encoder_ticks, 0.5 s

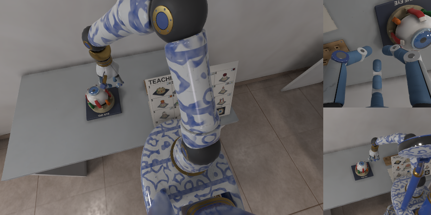R joints -7 28 31 104 -18 50 1, 453 244 185, 4 4 -100, 70 71 6, 23, tips 0 -19 147, 17 9 147, -17 10 147. Torso joints 578. Base. Head -15 64. Camera 0 135 761, 42 -11 -90, -26 -97 0
1971,2362,2406,3233,1848,2614,2057,23,0,-19,147,17,9,147,-17,10,147,578,0,0,2048,1877,2776

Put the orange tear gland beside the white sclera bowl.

2056,2393,2391,3068,1863,2782,1908,23,0,-19,147,17,9,147,-17,10,147,578,0,0,2048,1878,2775
